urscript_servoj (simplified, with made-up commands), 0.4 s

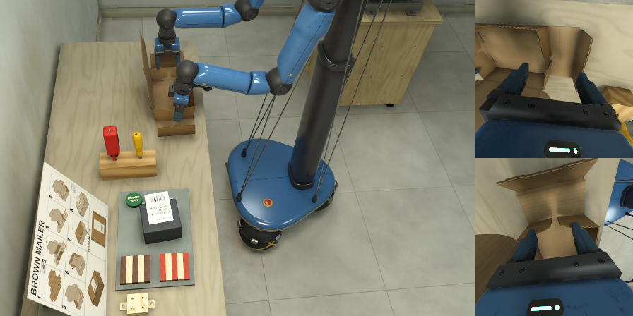R joints -10 15 82 0 -97 -80, 525 -138 83, 1 0 -100, -100 0 -1, 69. L joints -5 8 97 12 -96 -2, 508 132 114, 12 -22 -97, 17 96 -20, 94. Torso joints 835. Base. Camera 608 1436 1463, -16 -60 -78, -98 17 7
right: servoj([-0.1722, 0.2667, 1.4391, -0.0011, -1.6984, -1.4004])
right: rq_move(68)
left: servoj([-0.0867, 0.1387, 1.6887, 0.2113, -1.6801, -0.0373])
left: rq_move(0)
set_torso([0.835])
set_base([0.000, 0.000, 0.0000])

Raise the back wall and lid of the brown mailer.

right: servoj([-0.1715, 0.2570, 1.4170, 0.0021, -1.6736, -1.4006])
right: rq_move(65)
left: servoj([-0.0496, 0.1401, 1.6849, 0.2029, -1.6775, 0.0838])
set_base([0.000, 0.000, 0.0001])
